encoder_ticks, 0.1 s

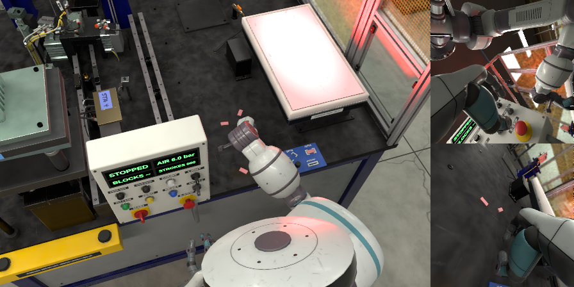R joints 17 24 6 116 -14 -99 22, 547 -509 50, -22 -31 -93, 79 -61 2, 13, tips 24 35 134, 26 82 135, 9 54 92. L joints -12 29 -27 128 -24 42 -7, 335 -37 182, 79 -60 14, 48 44 -76, 50, tips 21 -23 153, 30 -93 154, 6 -93 154. Torso joints 539. Base. Camera -23 203 1413, 41 -36 -84, -68 -74 -1
2245,2320,2118,3368,1892,921,2299,13,24,35,134,26,82,135,9,54,92,1908,2373,1739,3502,1772,2531,1972,50,21,-23,153,30,-93,154,6,-93,154,539,0,0,2048

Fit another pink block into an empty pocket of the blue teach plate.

2318,2290,2156,3278,1953,976,2330,13,24,35,134,26,82,135,9,54,93,1909,2374,1739,3502,1772,2531,1973,50,21,-22,153,30,-93,155,6,-93,154,538,0,0,2048
